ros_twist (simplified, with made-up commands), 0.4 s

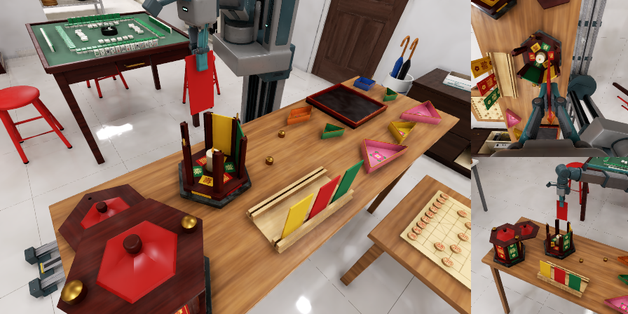R 431 630 355, 0 1 -100, 32 -95 -1, 3. Base. Camera 574 1157 577, -31 -65 -69, -92 39 5

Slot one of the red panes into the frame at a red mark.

twist: {linear: {x: 0.016, y: -0.034, z: -0.064}, angular: {x: 0.00, y: 0.00, z: 0.02}}
gripper: {position: 0.000}
cmd_vel: {linear: {x: 0.000, y: 0.000}, angular: {z: 0.000}}
